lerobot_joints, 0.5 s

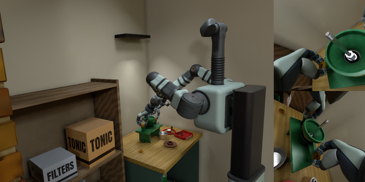R joints 118 9 18 80 -9 -16 -49, 605 -79 139, -1 0 -100, 64 77 0, 20, tips 12 22 104, 20 55 105, 5 56 105, -8 34 51. L joints 114 -5 47 82 69 3 29, 570 80 140, 0 2 -100, -81 -58 -1, 20, tips 14 -22 104, 20 -54 105, 5 -55 105, -8 -34 51. Torso joints 760. Base. Camera -462 957 639, 76 -62 -18, -64 -77 -5
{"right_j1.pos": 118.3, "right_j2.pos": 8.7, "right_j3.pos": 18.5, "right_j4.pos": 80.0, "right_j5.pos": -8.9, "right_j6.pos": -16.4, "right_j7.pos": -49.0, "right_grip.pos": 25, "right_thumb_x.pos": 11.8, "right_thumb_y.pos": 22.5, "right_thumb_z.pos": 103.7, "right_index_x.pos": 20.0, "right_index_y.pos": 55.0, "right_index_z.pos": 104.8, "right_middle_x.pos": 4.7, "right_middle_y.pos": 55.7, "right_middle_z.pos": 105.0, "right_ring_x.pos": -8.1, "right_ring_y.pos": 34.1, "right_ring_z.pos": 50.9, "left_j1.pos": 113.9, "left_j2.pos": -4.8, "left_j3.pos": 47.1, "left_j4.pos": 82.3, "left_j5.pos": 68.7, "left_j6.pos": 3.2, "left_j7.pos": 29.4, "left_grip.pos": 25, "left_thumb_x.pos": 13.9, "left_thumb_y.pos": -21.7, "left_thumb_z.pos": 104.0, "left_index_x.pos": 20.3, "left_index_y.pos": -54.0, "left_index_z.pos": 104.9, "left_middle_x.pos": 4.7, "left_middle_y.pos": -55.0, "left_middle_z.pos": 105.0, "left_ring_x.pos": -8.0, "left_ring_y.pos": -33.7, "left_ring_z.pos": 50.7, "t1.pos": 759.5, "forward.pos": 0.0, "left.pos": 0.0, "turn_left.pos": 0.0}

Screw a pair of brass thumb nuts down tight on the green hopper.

{"right_j1.pos": 122.1, "right_j2.pos": 4.6, "right_j3.pos": 24.5, "right_j4.pos": 89.3, "right_j5.pos": 13.2, "right_j6.pos": 1.8, "right_j7.pos": -20.0, "right_grip.pos": 5, "right_thumb_x.pos": 16.7, "right_thumb_y.pos": 47.8, "right_thumb_z.pos": 94.4, "right_index_x.pos": 18.5, "right_index_y.pos": 43.1, "right_index_z.pos": 100.8, "right_middle_x.pos": 4.7, "right_middle_y.pos": 40.3, "right_middle_z.pos": 98.5, "right_ring_x.pos": -8.1, "right_ring_y.pos": 35.2, "right_ring_z.pos": 47.7, "left_j1.pos": 118.9, "left_j2.pos": 7.1, "left_j3.pos": 42.8, "left_j4.pos": 96.7, "left_j5.pos": 45.6, "left_j6.pos": 13.8, "left_j7.pos": 0.5, "left_grip.pos": 4, "left_thumb_x.pos": 13.2, "left_thumb_y.pos": -47.5, "left_thumb_z.pos": 94.0, "left_index_x.pos": 18.2, "left_index_y.pos": -40.1, "left_index_z.pos": 100.0, "left_middle_x.pos": 4.5, "left_middle_y.pos": -42.6, "left_middle_z.pos": 99.9, "left_ring_x.pos": -8.0, "left_ring_y.pos": -34.8, "left_ring_z.pos": 48.1, "t1.pos": 759.4, "forward.pos": -0.1, "left.pos": -0.1, "turn_left.pos": 0.0}
